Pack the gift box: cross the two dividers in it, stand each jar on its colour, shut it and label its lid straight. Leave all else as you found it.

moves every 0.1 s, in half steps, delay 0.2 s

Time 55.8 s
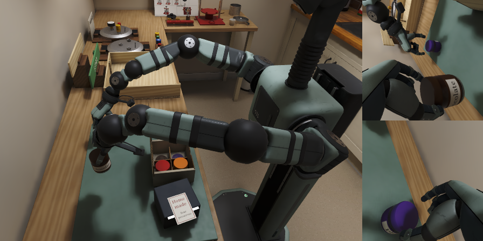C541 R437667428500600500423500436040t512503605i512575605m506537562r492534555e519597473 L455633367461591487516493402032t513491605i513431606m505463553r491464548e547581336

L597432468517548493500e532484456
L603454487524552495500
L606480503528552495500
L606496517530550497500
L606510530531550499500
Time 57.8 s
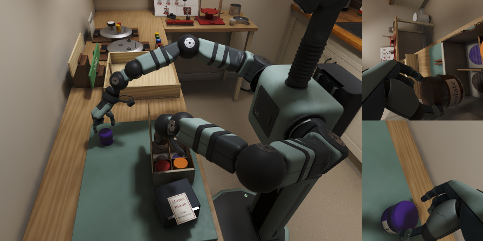C541 R437667429500600500423500436040t512503605i512575605m506537562r492534555e519597473 L497652406457587523454500411032t513491605i513431606m505462553r491464547e549588323

hold
hold
hold
hold
L502496499
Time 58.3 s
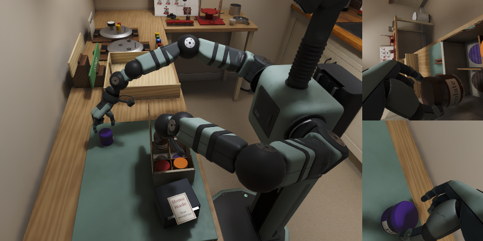C541 R437667429500600500423500436040t512503605i512575605m506537562r492534555e519597473 L497652406457587523454500411032t513491605i513431606m505462553r491464547e549588323

hold
hold
L503498501
Rt500496500i500504500 L504508501
Rt500492500i500508500 L504524499
L505546496
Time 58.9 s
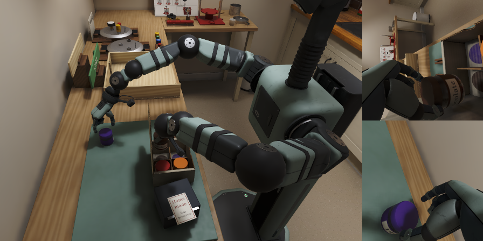C541 R437667429500600500423500436041t512503605i512575605m506537562r492534555e519597473 L497652406456587523454500411032t513491605i513431606m505462553r491464547e549589324

L504568499
L502576499e480548504
L502572499
L502554499
L504532501
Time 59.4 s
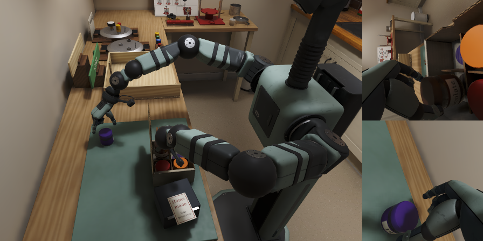C541 R437667429500600500423500436052t512495605i512583605m506537562r492534555e519597473 L497668406457587523454501411032t513491605i513431606m505462553r491464547e545598324

L504514499
L504504499
hold
hold
hold
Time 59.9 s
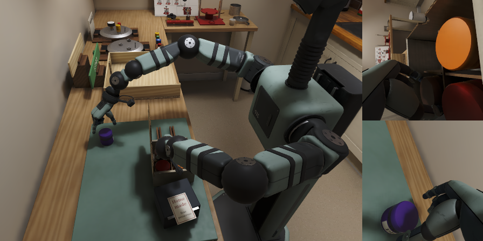C541 R437667429500600500423500436053t512495605i512583605m506537562r492534555e519597473 L497674405456587523454501411032t513491605i513431606m505462553r491464547e545600324

R504512499t500503500i500497500 Lt500492499i500508499
R504526499t500507500i500493500 Lt501500500i500501500
R504534499t500509500i500491500 Lt500501500i500499500
R503530501t500510500i500490500
R504518501t500501500i500499500 Lt500501500i500499500
Rt501505500i501495500m500500499r500500499 Lt500501500
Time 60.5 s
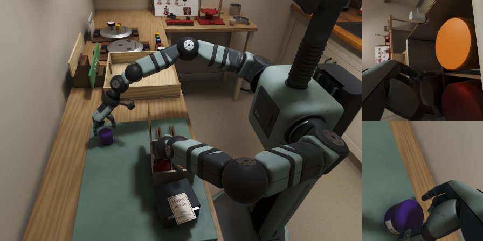C541 R437672428500600500423500436041t512503605i512575605m506537562r492534555e518601473 L497674405456587523454501411034t513493604i513429605m505462553r491464547e545600324

Rt501510500i501489500m500500497r500500498 Lt500504500i500496500
Rt501516499i502484499r500500497 L503500501
Rm500500497 Li500498500m500501502r500501502
Rt501516498i501484498m500500497r500500498 L503496501t500501500m500501506r500501504
Rr500500498 L502482499m500501507r500502505
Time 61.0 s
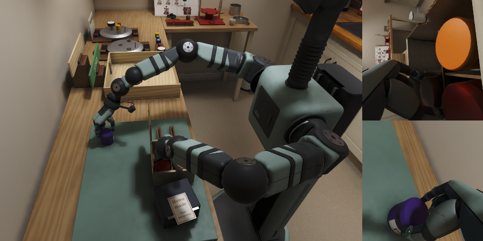C541 R438674428500600500423500436032t513508605i513569606m506537560r492534553e518601473 L497674406456587523454501411040t513496604i513425606m505462553r491464547e544600324

R502496499m500500497r500500498 L503464497500498500500m500501506r500501505
R502484499r500500498 L507446489504492492500m500500504r500501504
R507468502 L512436477510484484500r500500503
R531450513496502501500m500500498r500500498 L518440463517476474500m500499502
R561442527495506504500e526448576 L524450451520468464500
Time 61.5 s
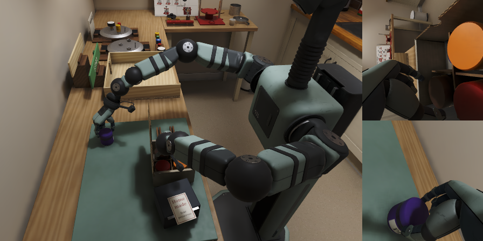C541 R437672428500600500423500436031t513509605i513569606m506537556r492534550e518599473 L497666404459588523457504410040t513497604i513425606m505464561r491466554e548596321

R586450540493510504500 L527458445523464459500
R603462548493510504500m500501498r500501499 L526460448523462459500e547528441
R612472551493512504500 L524460449523462459500e550530445
R614474548491512505500 L525460446523462459500
R612472545492508502500 L524460444523464459500
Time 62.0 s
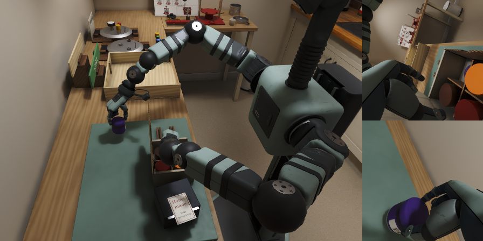C541 R456661437496600494419494442032t513509605i513569606m506538553r492534548e531587499 L504654392480593532492531405040t513497604i513425606m505463562r491466555e561600305

R615470540494502502500t500515498r500501499 L524460444523464459500
R614466523499490498500 L524460444523462459500
R612464503503476495500 L524462444523462459500
R592466478510460491500 L516468443525464459500
R568472456513452488500e497474482 L504476440525464459500
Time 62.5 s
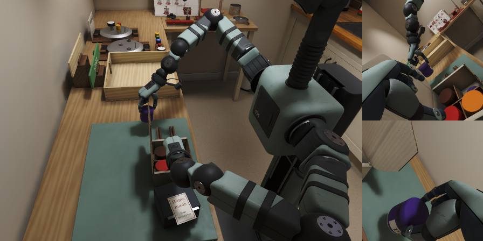C541 R485653447494599490418489443032t513509605i513569606m506538552r492536547e550585520 L510643378500588548537544418040t513497604i513425606m505463562r491466555e578605294

R552476431515450489500 L488484435523464459500
R551484415513454490500 L477490432523464459500
R553492402509468495500 L465498429523462459500
R555502395504486501500 L456506428523462459500
R552512398499502504500 L446514429521466460500
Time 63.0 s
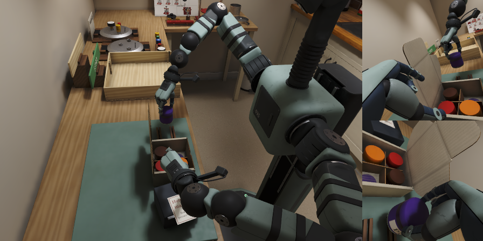C541 R502648432504600501447503416032t513509605i513569606m506538552r492536547e545575509 L508638362511573568576538447040t513497604i513425606m505463562r491466555e588609290

R542514407495510506500 L439520433520468462500
R529512432495512506500e472488436 L448518449516476472500
R519508459497510503500e482496455 L463512470510484484500
R512504484 L484504488504492492500
R506498500498502501500
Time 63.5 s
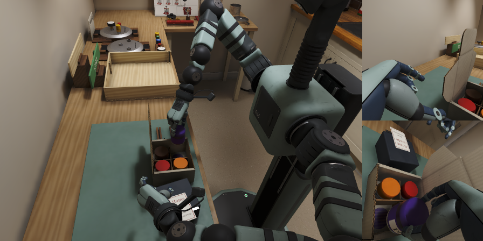C541 R512651409501600500444501417032t513509605i513569606m506538552r492536547e538569490 L495642345511556582595517476040t513497604i513425606m505463562r491466555e584611291

R504496505
hold
hold
hold
R501498502
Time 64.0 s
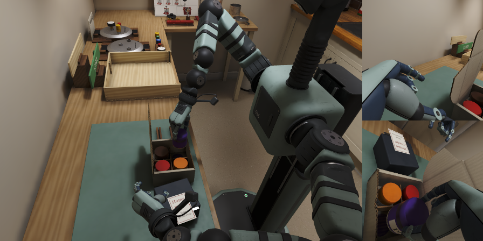C541 R513651408501600499442500418032t513509605i513569606m506538552r492536547e538569490 L493642345510555583596515478040t513497604i513425606m505463562r491466555e584612291

R499498503
hold
hold
hold
R503514503
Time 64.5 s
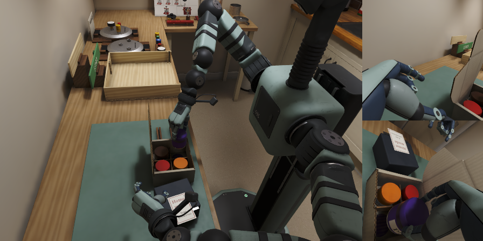C541 R513651408501600499442500418032t513509605i513569606m506538552r492536547e538569490 L493642345510555583596515478040t513497604i513425606m505463562r491466555e584612291

R503532503
R503558503
R503572501
R503574501
R501562502
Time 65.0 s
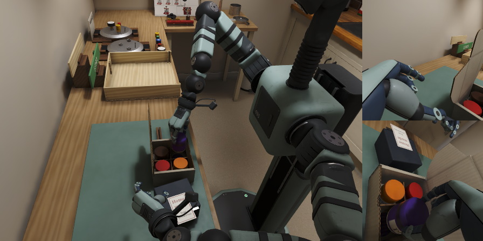C541 R513660408501600499442500418032t513509605i513569606m506538552r492536547e532575487 L493642345510555583596515478040t513497604i513425606m505463562r491466555e584612291

R503542503
R503524503
hold
hold
hold
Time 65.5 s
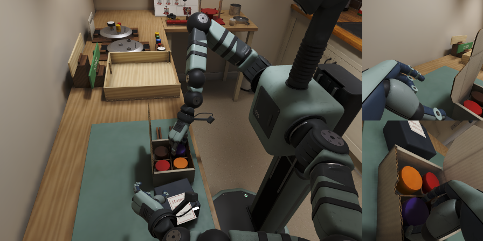C541 R513673408501600499442500418032t513509605i513569606m506538552r492536547e527581485 L493643345510555583596515478040t513497604i513425606m505463562r491466555e584612291

Rt502515499
hold
R503496503
hold
hold
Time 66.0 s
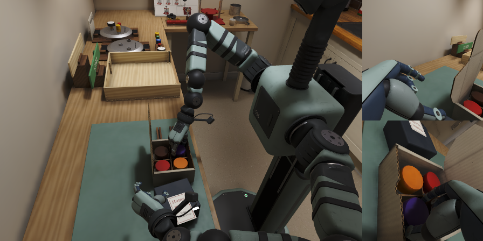C541 R513673408501600499442500418032t513509605i513569606m506538552r492536547e528581485 L493643345510555583596515478040t513497604i513425606m505463562r491466555e584612291

hold
Rt500508499i500492499 L491500518501506496500
Rt499500500i500499500 L477502534500512487500
R501500502t500499500i500501500 L458506561501520477500
L447508577502526472500
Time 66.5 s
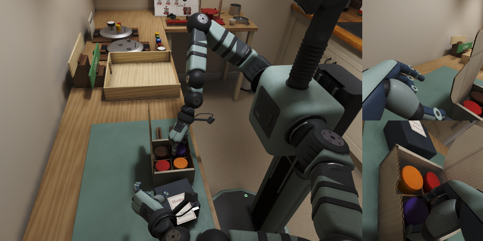C541 R513672408501600499442500418033t513508605i512569606m506538552r492536547e528581485 L492643347514554583596513475040t513497604i513425606m505463562r491466555e579611293

Rt501500500i500501500 L453508571502524474500
Rt500499500i500501500 L469504549501516483500
Rt500497500i500504500 L489500524
Rt499496500i500503500 L500498508501502497500
Rt499498500m500499503r500499502
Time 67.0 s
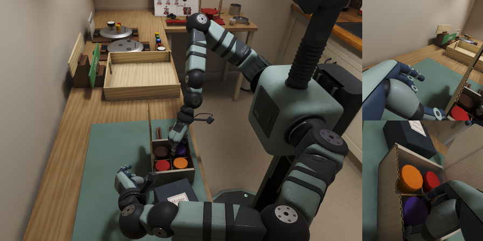C541 R513673408501600499442500418036t514506605i512571606m506538552r492536547e528581485 L482645361539548579591495458040t513497604i513425606m505463562r491466555e558609306

R503496501i500501500m500498506r500499504
R501484502m500498506r500499504
R501464502m500500506r500499505
R503436501497496497500r500499505
R503412503493490492500m500501503e534476548
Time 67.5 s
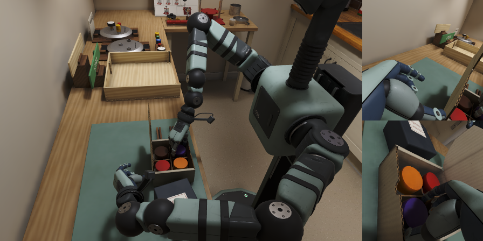C541 R513670408501600499442500418039t513503605i512574606m506536558r492535551e529578486 L482645362539547579591495458040t513497604i513425606m505463562r491466555e558609306

R501390504486478481500
R498378507482470474500
R493372504478464469500
R487372498479462467500
R466378485483460466500
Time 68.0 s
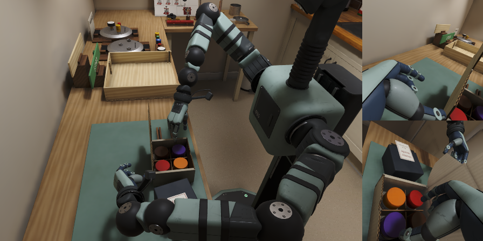C541 R513644408515598490457498410040t513504605i512574606m506537562r492534555e539574500 L482644362539547579591495458040t513497604i513425606m505463562r491466555e558609306

R448392474489460464500
R435420468496464468500
R432446465500470473500
R437464467502476479500
R451478476504484486500
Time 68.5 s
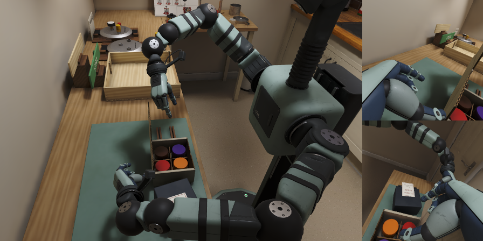C541 R501618403547588491488497401040t513504605i512574606m506537562r492534555e530575482 L482645362539547579591495458040t513497604i513425606m505463562r491466555e558609306

R469486487504490492500
R488492495
hold
hold
L503498503
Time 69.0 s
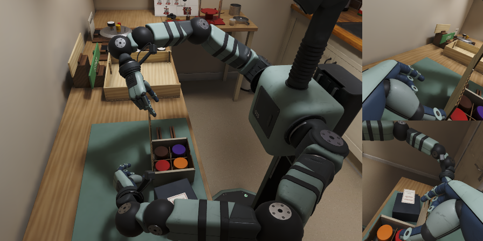C541 R492613398556583500499500400040t513504605i512574606m506537562r492534555e526579466 L482645361539547579591495458040t513497604i513425606m505463562r491466555e558609306

hold
hold
hold
R505500503
hold
hold
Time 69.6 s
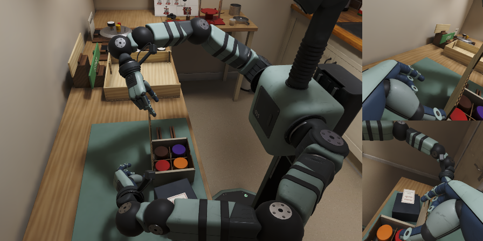C541 R492613398555583499499500400040t513504605i512574606m506537562r492534555e526579466 L482645361539547579591495458040t513497604i513425606m505463562r491466555e558609306

R505512503
R508524504
R514526504501498502500
R521518506500500506500
R527510506499500511500
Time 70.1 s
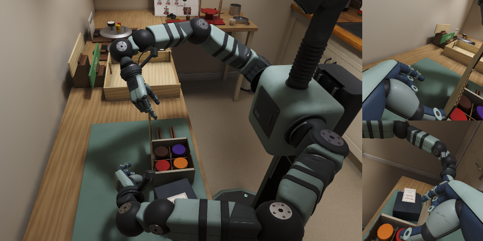C541 R493617398555583500500500400040t513504605i512574606m506537562r492534555e526579468 L482645361539547579591495458040t513497604i513425606m505463562r491466555e558609306

R531506507500500513500
R533508506500500515500
R531512507501500516500m499499501
R531520507502500518500
R533528506502500520500
